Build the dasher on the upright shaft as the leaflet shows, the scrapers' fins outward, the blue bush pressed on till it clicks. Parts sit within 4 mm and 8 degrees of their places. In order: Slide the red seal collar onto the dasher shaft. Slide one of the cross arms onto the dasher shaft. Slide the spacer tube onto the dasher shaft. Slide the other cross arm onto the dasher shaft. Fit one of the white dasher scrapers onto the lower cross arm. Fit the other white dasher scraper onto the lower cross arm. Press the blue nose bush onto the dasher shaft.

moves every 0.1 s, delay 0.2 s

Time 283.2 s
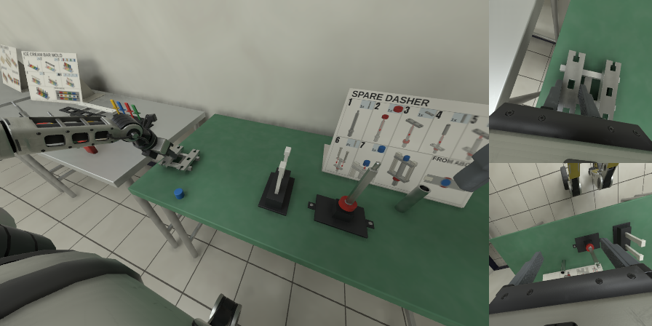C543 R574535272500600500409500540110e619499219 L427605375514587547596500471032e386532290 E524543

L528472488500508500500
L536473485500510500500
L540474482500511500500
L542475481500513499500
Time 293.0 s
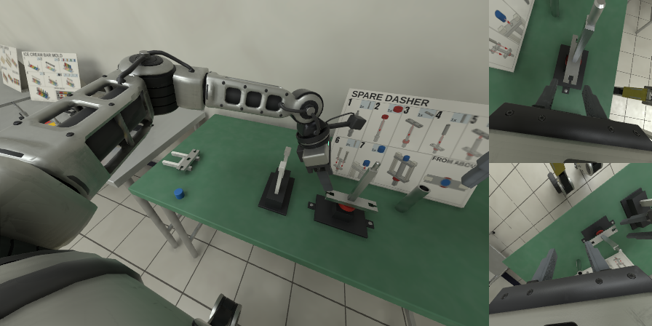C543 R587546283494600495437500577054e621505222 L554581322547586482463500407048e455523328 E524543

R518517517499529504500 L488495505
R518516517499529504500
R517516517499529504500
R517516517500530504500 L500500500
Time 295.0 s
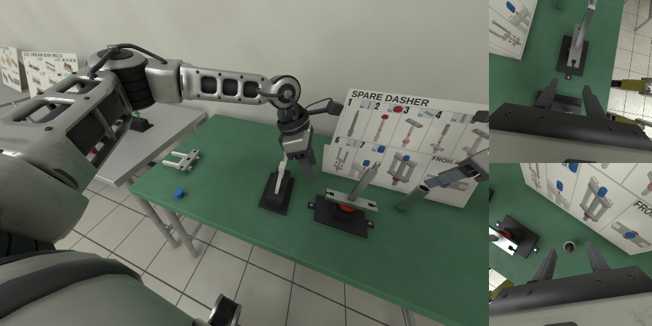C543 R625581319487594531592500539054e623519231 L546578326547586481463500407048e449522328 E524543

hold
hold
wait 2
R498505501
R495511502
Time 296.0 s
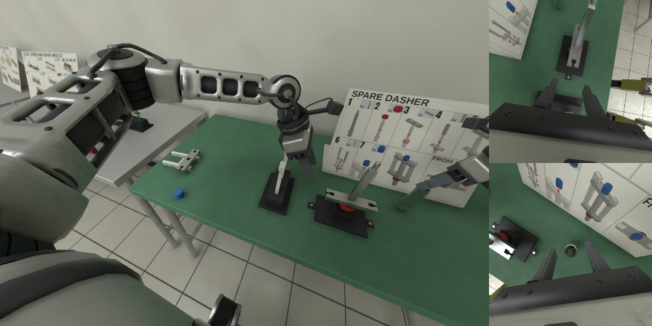C543 R623586320486594531592500539054e622520232 L546578326547586481463500407048e449522328 E524543

R500515500
R500512500
R500506500
hold
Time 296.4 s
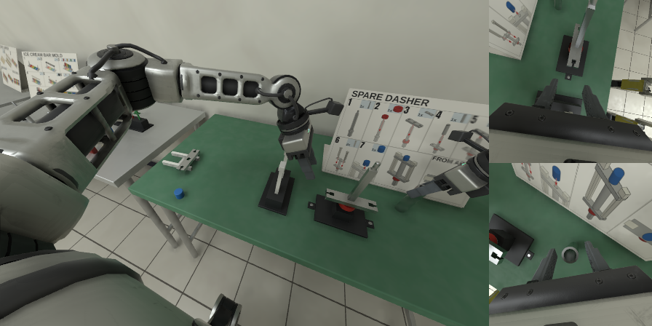C543 R623594320486594531592501539054e622523234 L546578326547586481463500407048e449522328 E524543

hold
R500500499500500500460
R500500500500500500460
R500500500500500500460
R500500500500500500473
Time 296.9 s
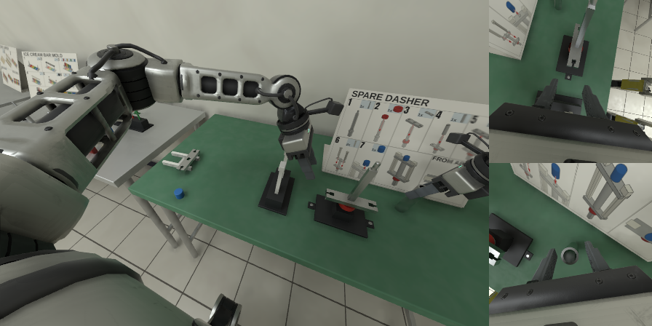C543 R623595320486594532592500539037e623524234 L546578326547586481463500407048e449522328 E524543

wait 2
R500496500
R500488500
R498479500
R495474499
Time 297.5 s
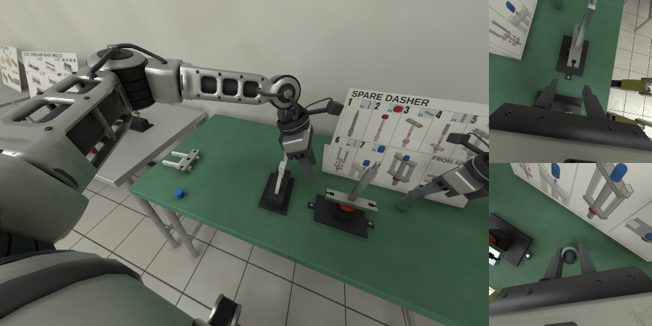C543 R623594320486594531592501539028e623523233 L546578325547586481463500407048e449522328 E524543

R489469498
R480465496500499500500
R472463495
R468463494e497479493
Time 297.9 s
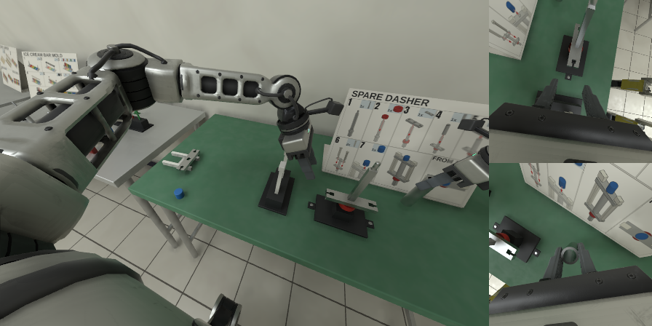C543 R621584320486594532592500539028e623519231 L546578325547586481463500407048e449522328 E524543

R467463493
R465463493
R465464493
R464464494
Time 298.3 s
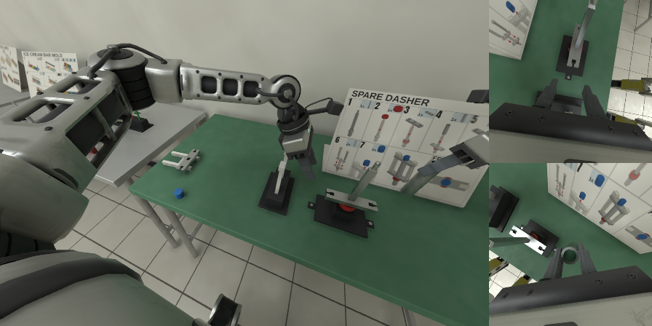C543 R607567317486594532592500539028e622511228 L546578325547586481463500407048e449522328 E524543

R464465494
R465466493
R468469493
R472473495e491483503
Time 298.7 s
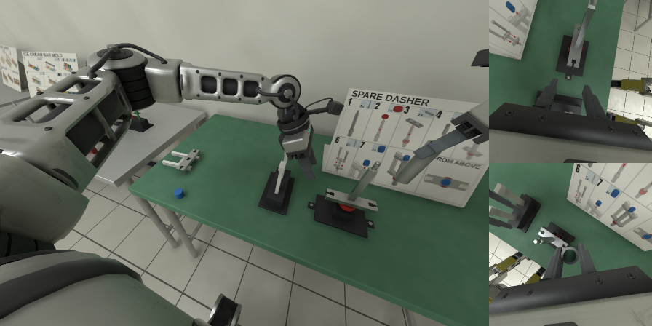C543 R592552314486594531592500539028e619503228 L546577326547586481463500407048e449522328 E524543

R478479496500499500500e492485502
R484485497e494490502 L500500500
R491491498e496494501
R497496500
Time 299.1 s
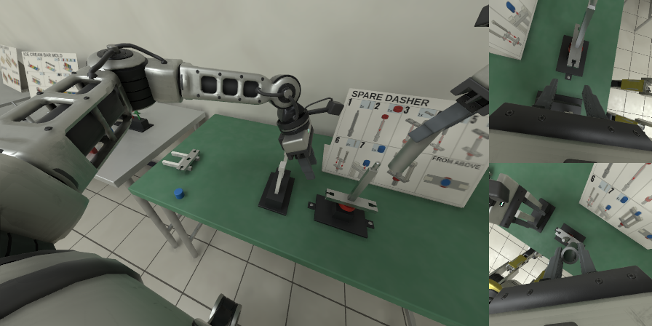C543 R579540312486594531592500540028e616496229 L546578326547586481463500407048e449522328 E524543

hold
R500499500
hold
hold
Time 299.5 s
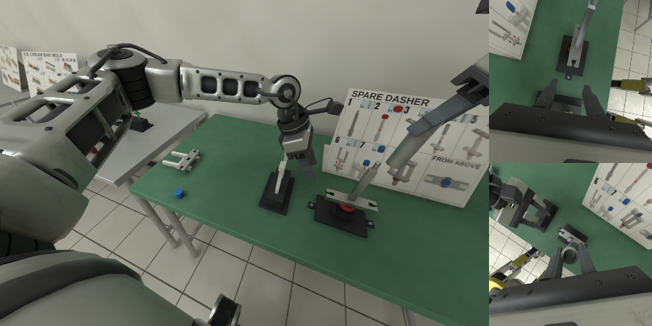C543 R577538312486594531592500540028e614495229 L546578326547586481463500407048e449522328 E524543

R500500500
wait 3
R496500504
R492501508
R490502509
R491502508
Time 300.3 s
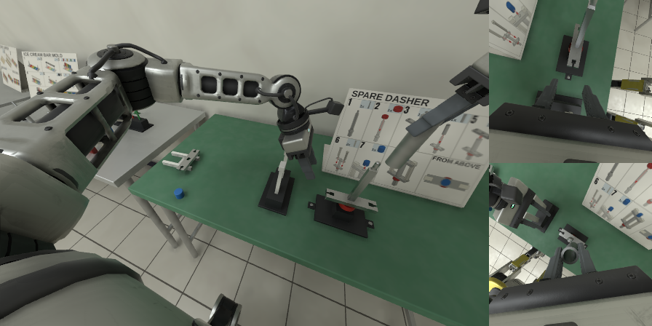C543 R576538313486594531592500540028e613494231 L546577326547586481463500407048e449522328 E524543

R495505505
R499508501
R500510499
R500510500
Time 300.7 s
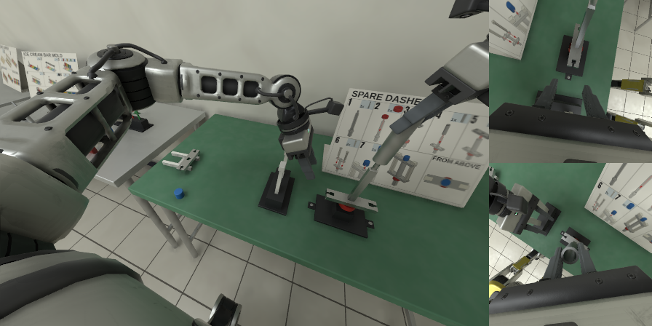C543 R573540316486594531592500540028e612494234 L546577326547586481463500407048e449522328 E524543

R500510500
R500510500
R500511500
R500513500
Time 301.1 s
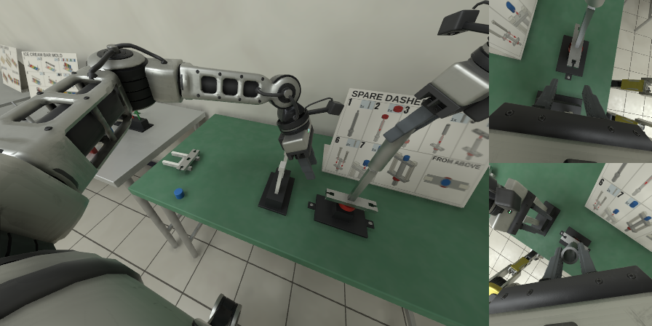C543 R573544315486594531592500540028e613496234 L546577325547586481463500407048e449522328 E524543

R500517500
R500521500
R500528499
R500533500e503508503
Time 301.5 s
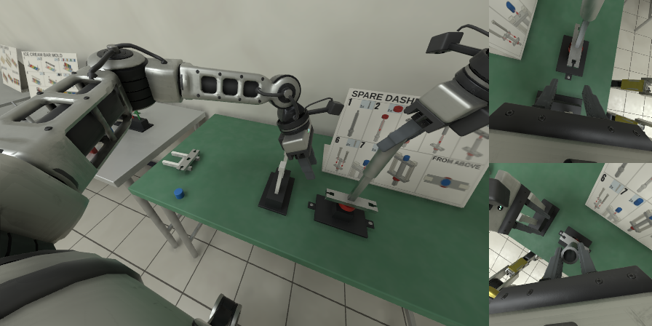C543 R573552316486594531592500540028e615499235 L546577326547586481463500407048e449522328 E524543

R500534500
R500530500
R500524499
R500517499
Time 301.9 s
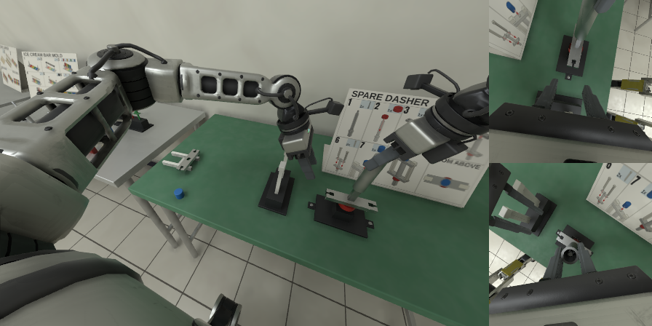C543 R573564316486594531592500540028e616502236 L546578326547586481463500407048e449522328 E524543

R500512500
R500509500
R500505500
hold
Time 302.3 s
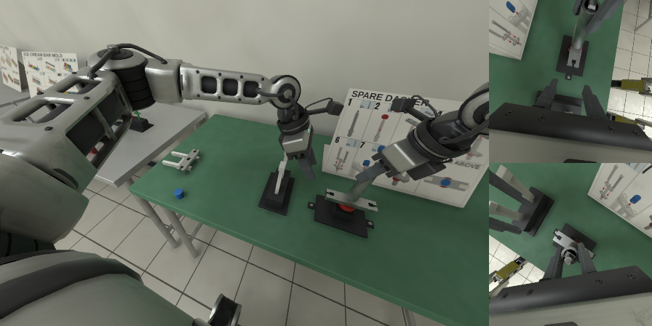C543 R573573315486594531592500540028e616506238 L546578326547586481463500407048e449522328 E524543

hold
R500501500500500500523
hold
hold
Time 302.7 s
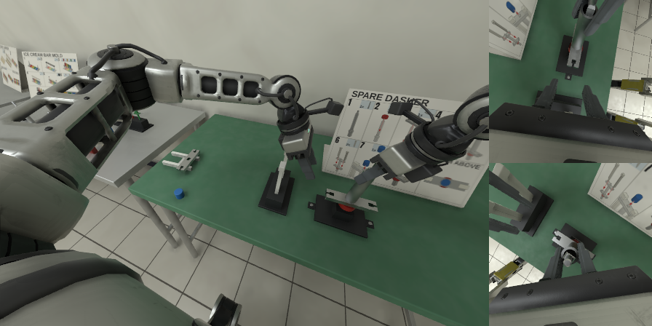C543 R573574316486594532592500540032e617506238 L546578326547586481463500407048e449522328 E524543

hold
R500495500 L497496501500499500503
R500487500 L492491502500497500500
R500477500 L485486505500494500500
R500468500 L477483509500492500500
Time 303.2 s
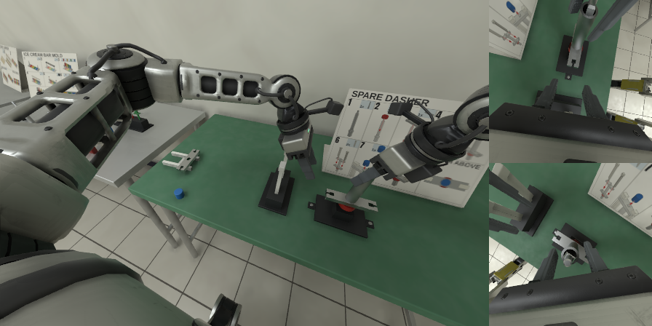C543 R573574315486594531592500540051e616506238 L545577326547586482463500407051e448522328 E524543

R503462499e496485492 L468483513500488500500e466487493
R508458496 L459486517500484500500e458487489
R514459493 L454491520500480500500
R520465491 L452496521500478501500
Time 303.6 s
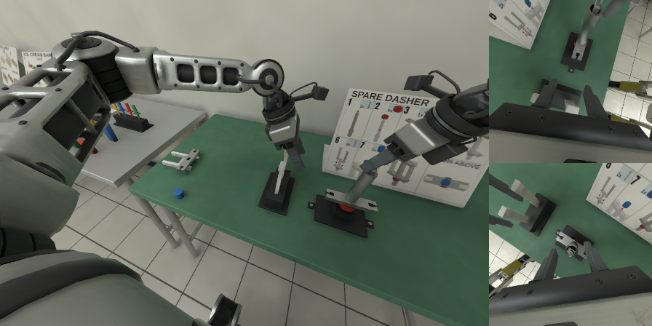C543 R573561315486594532592500540051e616501235 L536570329549586488476500403051e437518326 E524543

R525474490 L452502522500476501500
R528483488 L453506522500475501500
R526491489 L453510522499475500500
R521497491 L454512522499475500500
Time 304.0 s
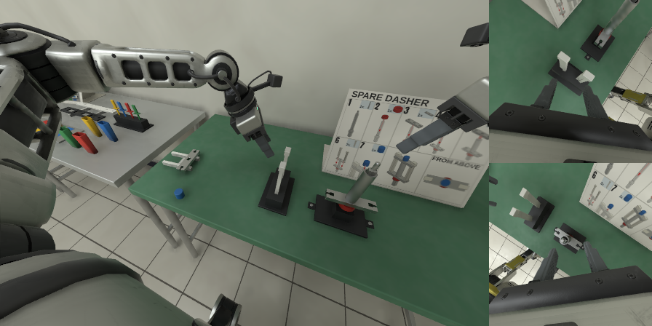C543 R583545311486594532592500540051e618500225 L512569340550586507514500401051e413517317 E524543

R513500495 L455514522500474501500
R506501498 L455516521500474501500
L455517521500475501500e478509481
L454518521500475501500e480507481
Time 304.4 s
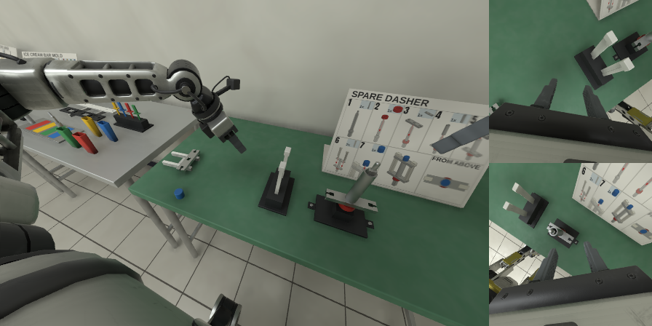C543 R591543308486594532592500540051e620501222 L492574349543587525551500414051e400523308 E524543

L454518521500475500500
L453520521500476500500
L453521520500477501500
L454520519500479501500
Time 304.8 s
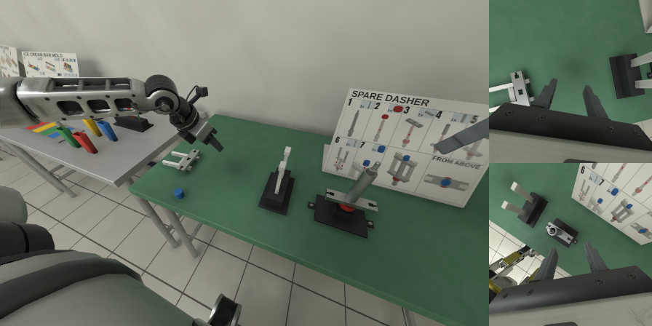C543 R591543307486594532592500540051e620501222 L475581357533587538576500435051e394525302 E524543

L459519517501483500500
L465517515501488500500
L473513512500491501500
L481509508500494501500
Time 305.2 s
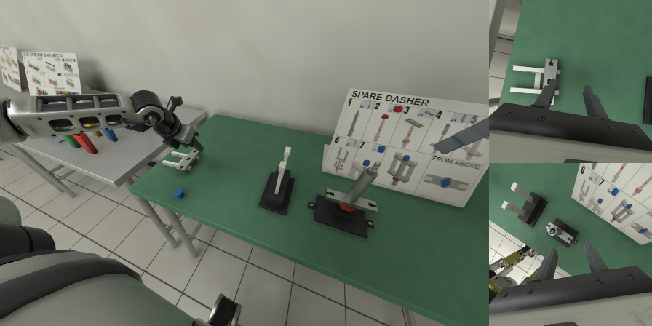C543 R591543308486594532592500540051e620501222 L455590366519587546592500462051e389530296 E524543

L489505504500497500500
L495502502
hold
hold
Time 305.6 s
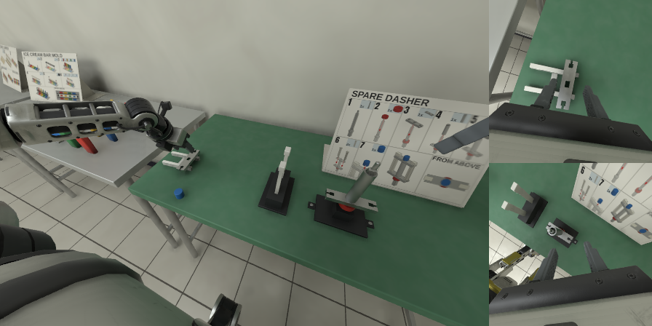C543 R591543308486594532592500540051e620501222 L446594370514587548596500471051e388531294 E524543

hold
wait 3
L500506500
L499512500
L499517500
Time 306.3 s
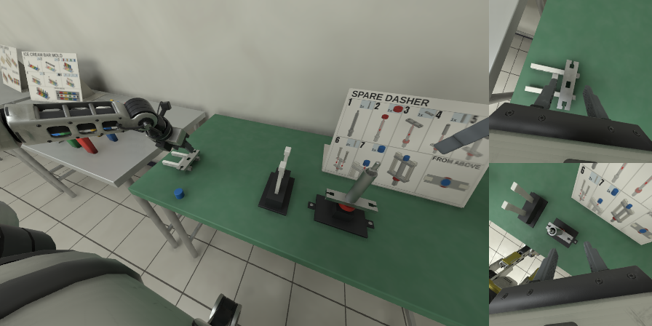C543 R591543308486594532592500540051e620501222 L446594370514587548596500471051e388531294 E524543

L499520501
L500520501
L500519500
L500516499
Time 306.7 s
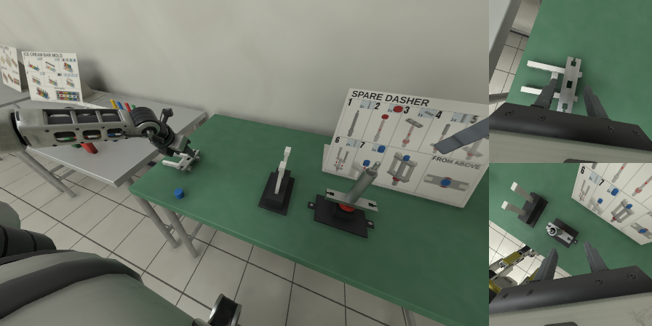C543 R591543308486594532592500540051e620501222 L445601370514587548596500471051e389531295 E524543

L500511500
L500506500
hold
hold
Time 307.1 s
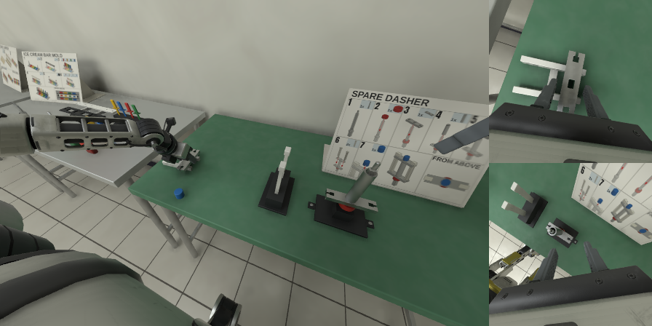C543 R591543308486594532592500540051e620501222 L445608370514587548596500471051e390532297 E524543

hold
L500500500500500500460
L500500500500500500460
L500500500500500500460
L500500500500500500490
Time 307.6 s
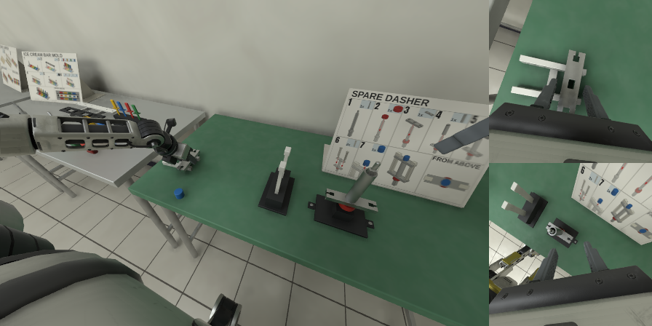C543 R591543308486594532592500540051e620501222 L446608370514587548596500471051e390532297 E524543

L500495500500500500490
L500487500500500500490
L503477499501501500500
L507472496501503500500
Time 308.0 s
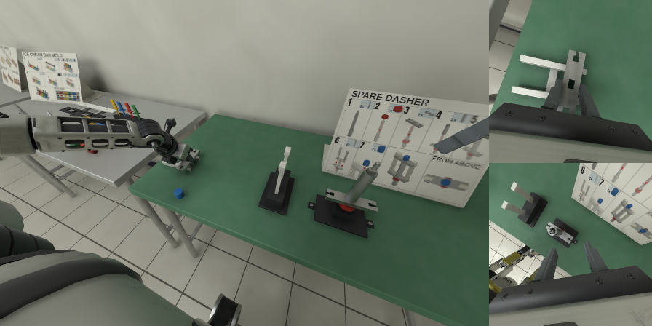C543 R591543308486594532592500540051e620501222 L445608370514587547596500471032e390532297 E524543

L516470493500506500500
L527470488500509500500
Re500500500 L535471484500511500500e504492506
L538472482500513500500e506490508
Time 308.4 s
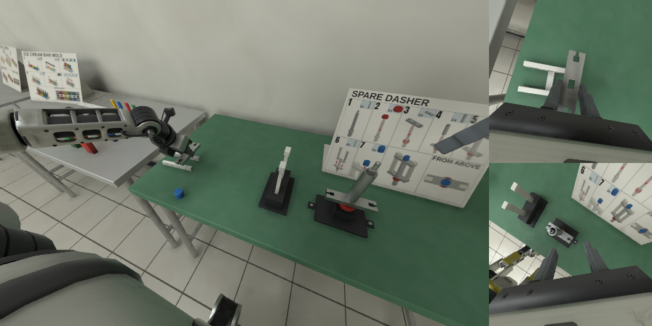C543 R591543308486594532592500540051e620501222 L451596367517587547594500465032e389531295 E524543

L538474482500514499500
L538477482500515499500
L538477482500516500500
L537478482500516500500
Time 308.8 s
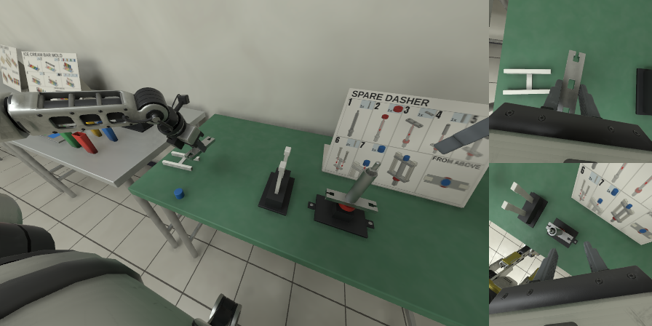C543 R591543308486594532592500540051e620501222 L465585361525587543586500449032e391528298 E524543

L536479483501516500500
L535479482501516500500e514487513
L535480482500516499500e515486513
L534481483500517499500e517487513
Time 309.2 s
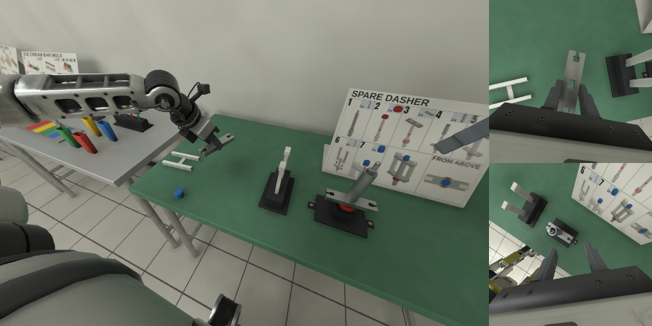C543 R591543308486594532592500540051e620501222 L483575352535587535569501428032e398522305 E524543

L534481483500517500500e519487514
L534481483500517500500e520487514
L534482482500516499500e521488513
L534483482500516499500e523489513
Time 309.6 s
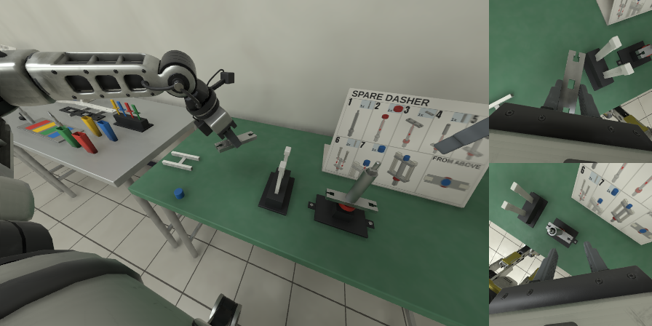C543 R591543307486594532592500540051e620501222 L498567344543587524548500412032e406516312 E524543

L534484482500517500500e525489513
L535485482500517500500e527490513
L536485481500516499500e529491512
L536486481500516499500e530491511
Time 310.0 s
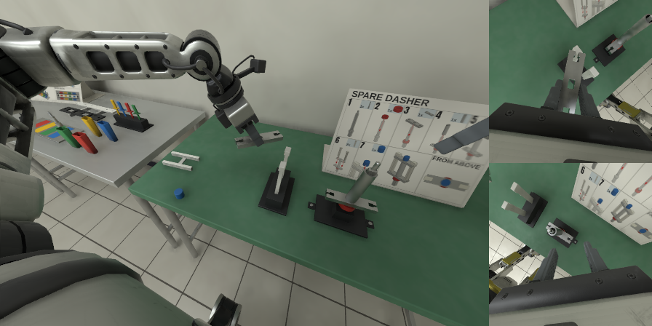C543 R591543308486594532592500540051e620501222 L511561337547587514528500404032e414513316 E524543

L537487481500516499500
L538488480500516500500
L539490479500516500500
L540493479500515499500
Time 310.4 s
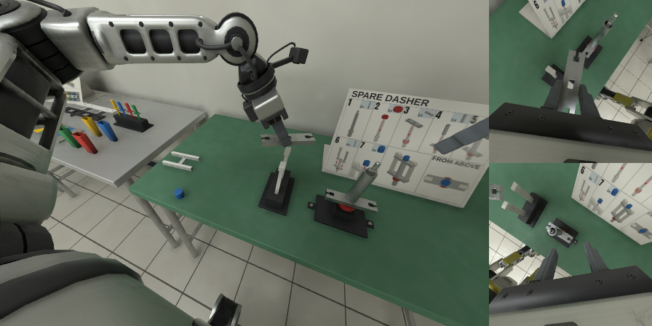C543 R591543308486594532592500540051e620501222 L527555329550587501503500400032e428509321 E524543

L541496478500514499500
L542499478500514499500
L540502479500512499500e542501500
L535505482500509500500e537502498
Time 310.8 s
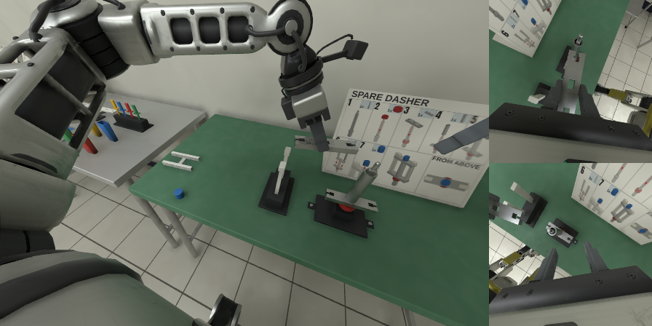C543 R591543308486594532592500540051e620501222 L545552319548587490480500402032e446508324 E524543

L528506486501507500500e529503497
L520506490500505499500e519504498
L511504494
L504501498
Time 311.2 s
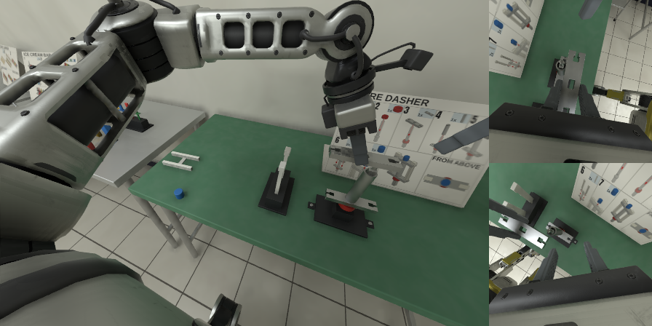C543 R591543307486594532592500540051e620501222 L562555311546587482464500407032e465509324 E524543

hold
hold
hold
hold
hold
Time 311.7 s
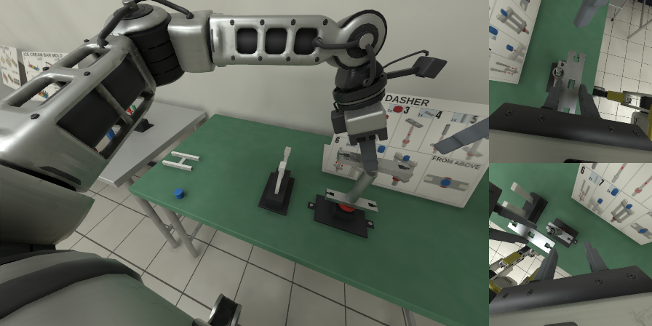C543 R591543308486594532592500540051e620501222 L564556310546587481463500407032e466510324 E524543

hold
L505499502
L510500505500501500500
L514501507
L516501509
L514501508
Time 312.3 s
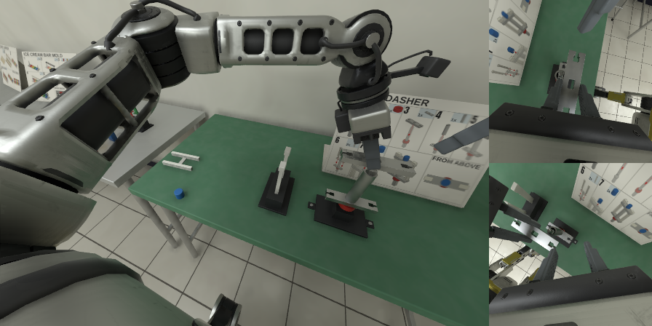C543 R591543308486594532592500540051e620501222 L567556312546587481462500407032e470511323 E524543

L510501505501500499500
L505500503
hold
hold
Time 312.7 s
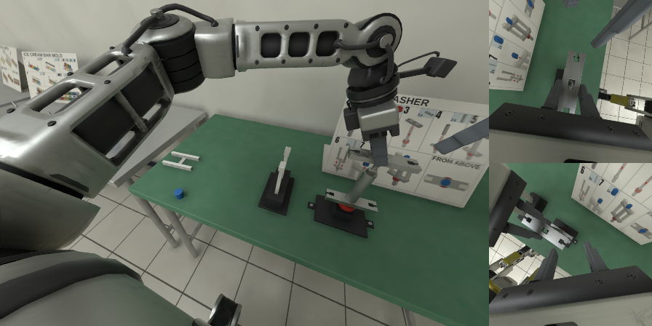C543 R591543308486594532592500540051e620501222 L572557314546587481462500407032e474512322 E524543

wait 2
L500501500499500500500
L500503500
L500504500
L500504500
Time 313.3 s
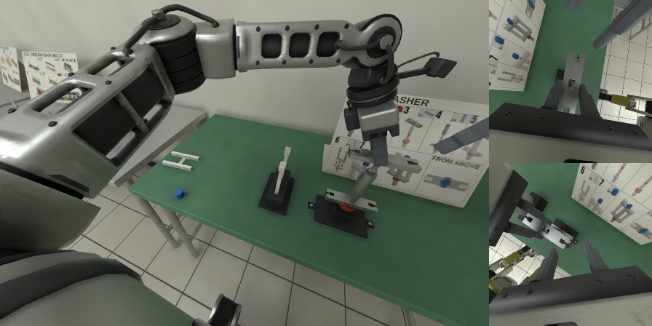C543 R591543308486594532592500540051e620501222 L572557314546587481462500407032e475513322 E524543

L499504500
L499504500
L500503500
L500503500
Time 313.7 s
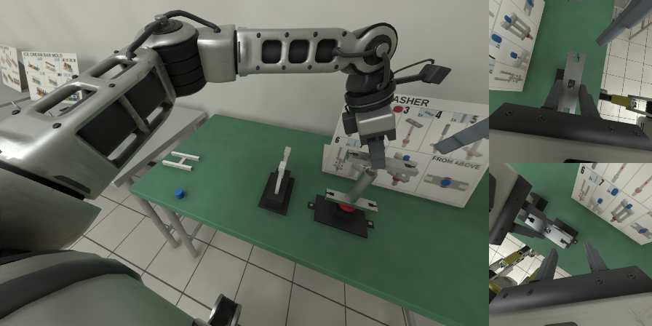C543 R591543308486594532592500540051e620501222 L572560314546587481462500407032e475514322 E524543

L500504500
L500504500
L500504500
L500504499
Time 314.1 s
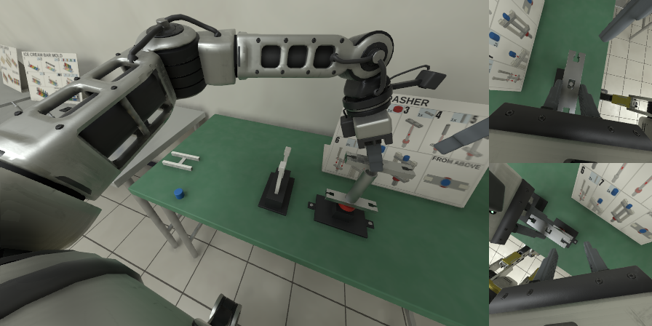C543 R591543308486594532592500540051e620501222 L572561314546587481462500407032e475515322 E524543

L499504500
L499504500
L500504500
L500504500
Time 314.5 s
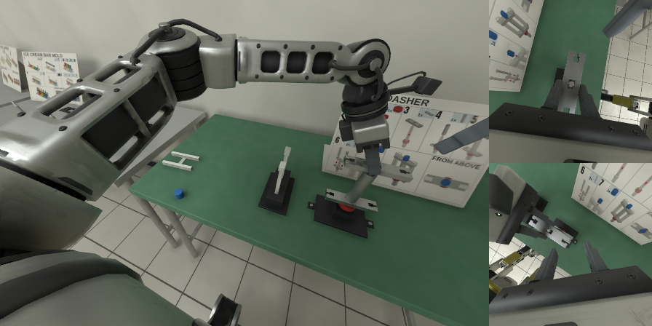C543 R591543308486594532592500540051e620501222 L572563314546587481462500407032e475516323 E524543

L500504500
L499503500
hold
hold
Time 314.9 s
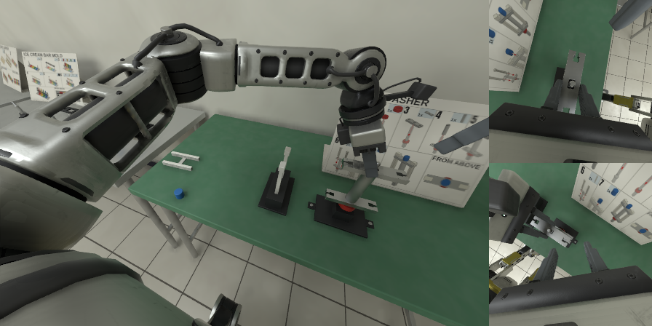C543 R591543308486594532592500540051e620501222 L572566314546587481462500407032e475517323 E524543

hold
L500501499500499500516
hold
L500500500
hold
